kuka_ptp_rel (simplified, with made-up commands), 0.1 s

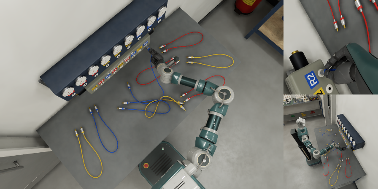R joints 100 71 -110 96 -147 48 37, 679 -442 168, 100 -1 0, 0 -54 -84, 1, tips 16 39 125, 21 55 126, 3 54 125, -10 40 66, -21 39 59. Torso joints 645. Base. Camera 320 -23 1322, 16 -15 -97, -69 -73 0

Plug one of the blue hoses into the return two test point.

PTP_REL {A1 -0.14, A2 -0.50, A3 0.06, A4 -0.77, A5 0.22, A6 -0.28, A7 -0.14}
GRIP(0.0)
SET_middle({middle_x 0.4, middle_y -0.9, middle_z 0.6})
